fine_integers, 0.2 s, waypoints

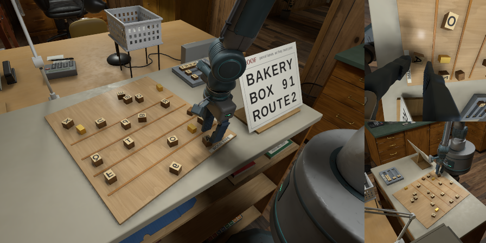R 419 70 56, 14 -8 -99, 94 -31 16, 33. Base. Camera 140 489 514, 51 -55 -66, -72 -70 3
41890,7018,5562,24300,17513,1020,3330,0,0,0

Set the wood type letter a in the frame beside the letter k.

41914,7136,4240,24232,17614,1026,3330,0,-15,-2
